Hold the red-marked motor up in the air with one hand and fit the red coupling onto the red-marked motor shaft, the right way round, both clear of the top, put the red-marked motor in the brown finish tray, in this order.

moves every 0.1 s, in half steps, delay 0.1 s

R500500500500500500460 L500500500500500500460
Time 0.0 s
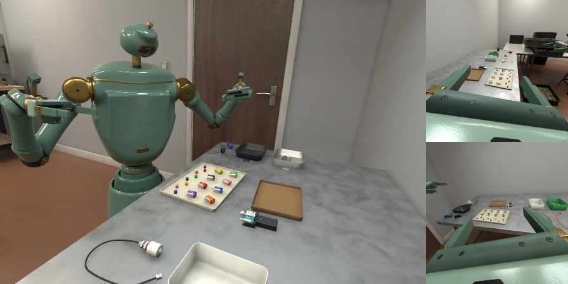C518 R406533410599507487488489401105e325587452 L527526496479507403405521522110e504574586

R501500491500500500460 L504502486503498501460
R501502474500500500460 L509506465505494502460
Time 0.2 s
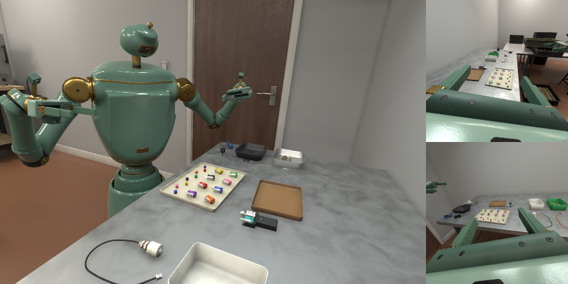C518 R406533409599507487488489401070e325587451 L527526495479508402405520522081e505574586

R502506453500500500460 L512510438511488507460
R505510435500500500466 L513516417517480511466
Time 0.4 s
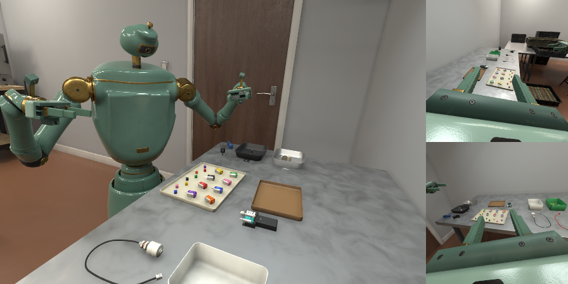C518 R406534404599507488488489401030e325586449 L529527489483511402403517519042e509572585

R505510424501500502500 L509520410522474514500
R506510421503502501500 L503522412522472514500e557442482
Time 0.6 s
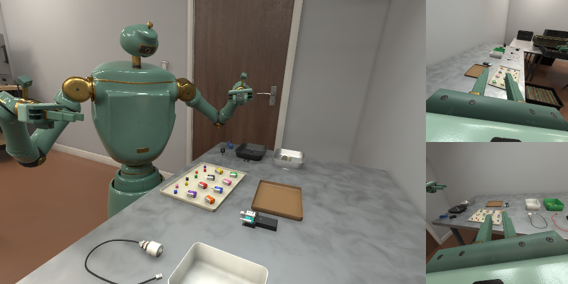C518 R408535394599508488489490401022e326583444 L530530476493521402401509509036e515566584

R507512423503502501500 L494522417522472514500e561434474
R507512423 L487522420522472514500e567416466
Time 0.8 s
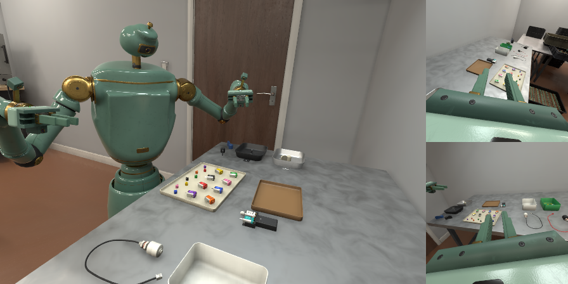C518 R409536388599508488489490401022e328581440 L530532469500527404400505502036e522559581

R507510430501502502500 L483520432521474512500e561410464
R505508443 L482518449516480509500
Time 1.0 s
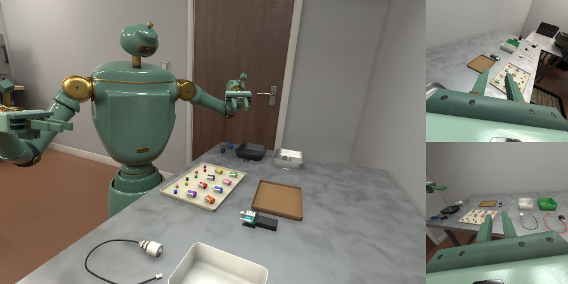C518 R410538379599509488489491401022e330579436 L529535461507535406400500492036e529549577

R506508451503502501500e518488473 L484516461514482510500
R510510450503502503500e521486469 L484518459514480510500e528496422
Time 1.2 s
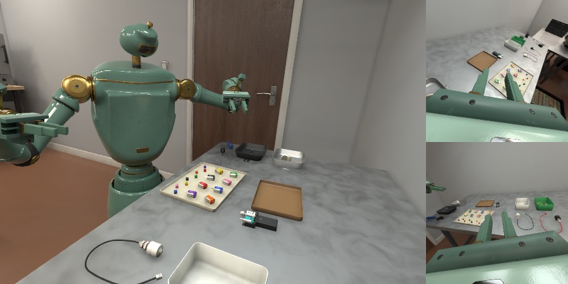C518 R411539374599509488488491401022e331577433 L527537456512540409401497485036e533542572

R515512440503502503500 L478522448519476510500e522528386
R521514446503502503500 L467524442522474514500
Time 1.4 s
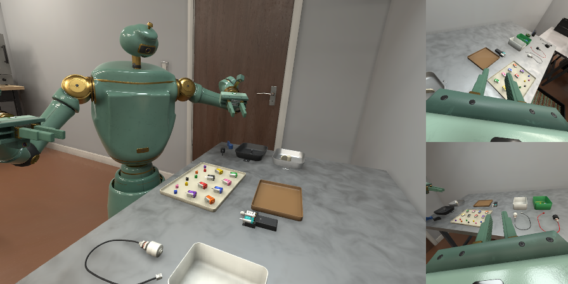C518 R413540368599511488488492401022e334575429 L525540451518546413403494476036e536546560

R532516482506502506500 L461524442522474514500
R538512523509504507500 L455526444522476514500e507462381
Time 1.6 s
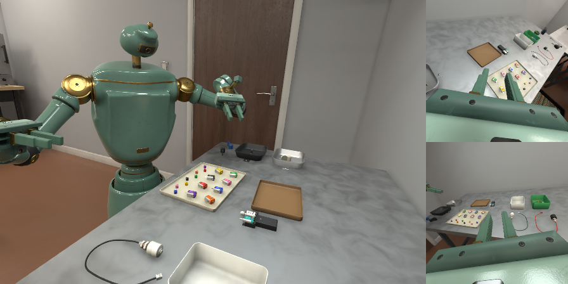C518 R417542365598513488488495401022e336574427 L521543444524555420406492466036e537547545

R534506554 L454526446522476515500e509416399
R524502570503502503500 L455526450522474514500e500410403
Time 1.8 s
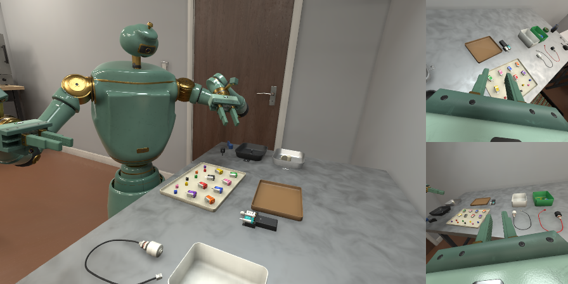C518 R420543370598515487487497401022e336576429 L516546437528562427410490457036e538538533

R520500576506500504500 L455528450524474513500e483430398
R519500578 L454530448524474515500e470444396
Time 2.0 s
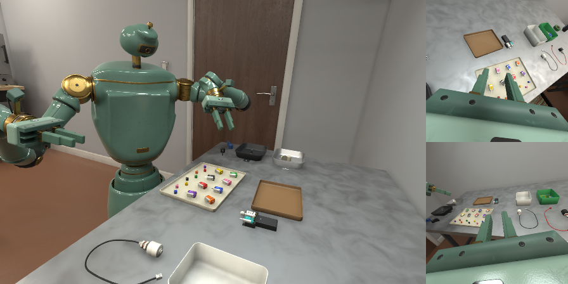C518 R422543379598517486486498401022e335579432 L511549431532570436416489447036e537530522

R519498578503500503500 L452528447524474515500e458450398
R519498578503500503500 L450528448524474515500e449452403
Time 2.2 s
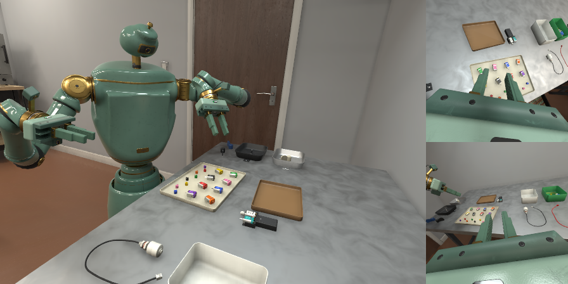C518 R424543387597519486486499401022e334581435 L507552425534577446422490438036e533525510

R519498578503500503500 L452532449522476515500e444458414
R521500577505500502500 L457536449522476515500e441466421
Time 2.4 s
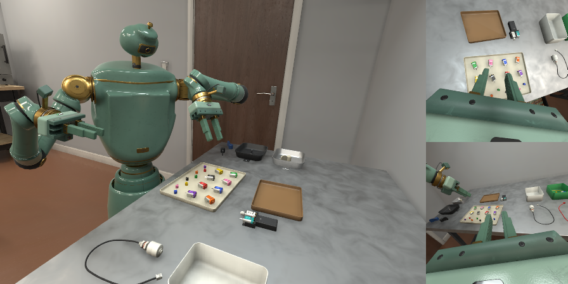C518 R426543396597520486485500401022e334583438 L502556419534583456430492429036e527520500

R524500574505498502500 L459542451522474514500e434474426
R522502562504498505500 L464550453522474514500e432484433
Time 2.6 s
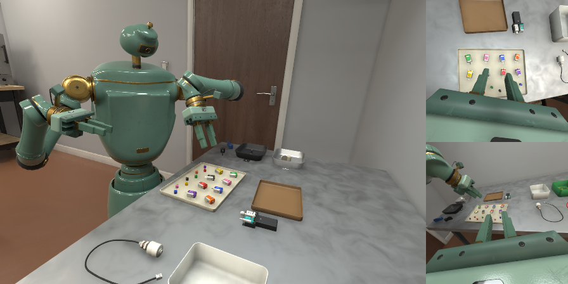C518 R429543406597522487486502401022e334584440 L497562412534589470440496420036e519517492

R517502543503500503500 L472562463520478514500e441508447
R515502524503500501500 L483570474517482511500
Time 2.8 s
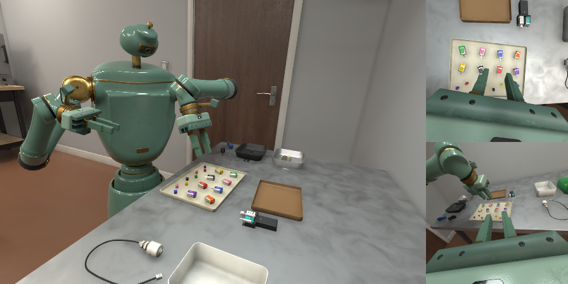C518 R430544409596523486485503401022e335585440 L495567409532592477446498416036e513517485

L493558486509490507500
L499540496504496505500
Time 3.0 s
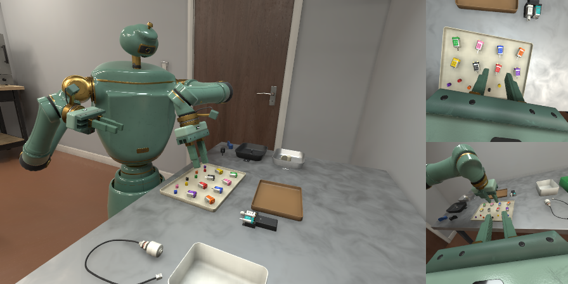C518 R431544410596523486485504401022e335585440 L494574407531594483450501413036e509520482

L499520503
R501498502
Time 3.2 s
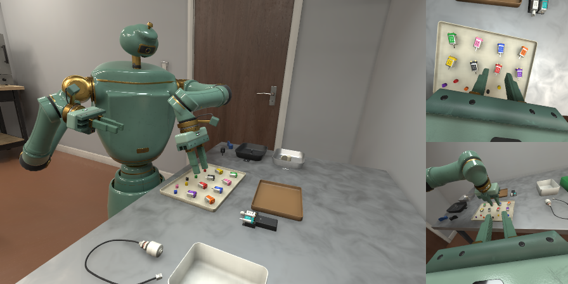C518 R431544410596523487485504401022e335585440 L494576407530594484450501413036e509522482

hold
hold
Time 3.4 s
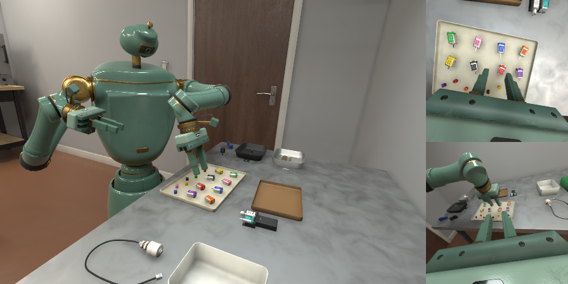C518 R431544410596523487485504401022e335585440 L494576407530594483450500413036e509522482

hold
L496502495500506500491
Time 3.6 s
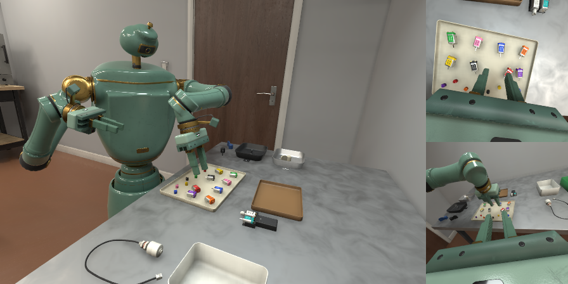C518 R431544410596523487486504401022e335585440 L494576407530594483450500413036e509522482

L493506487501514502500
L491510482501522504500
